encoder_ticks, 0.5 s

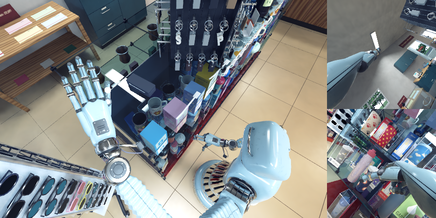R joints -13 42 -44 117 -71 -30 93, 352 -106 189, 34 11 -94, 89 29 35, 80, tips 77 57 112, 25 155 127, 6 152 127, -9 58 72, -21 59 66. L joints 169 83 -142 72 -165 -19 -79, 666 289 1020, 81 -17 -57, -47 40 -79, 54, tips 57 -141 61, 29 -204 87, 5 -218 91, -20 -206 88, -45 -176 76. Torso joints 268. Camera 301 339 1428, 35 -34 -87, -76 -64 -5
1899,2526,1545,3384,1235,1704,3111,80,77,57,112,25,155,127,6,152,127,-9,58,72,-21,59,66,3977,2993,436,2865,171,1836,1152,54,57,-141,61,29,-204,87,5,-218,91,-20,-206,88,-45,-176,76,268

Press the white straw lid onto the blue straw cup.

done
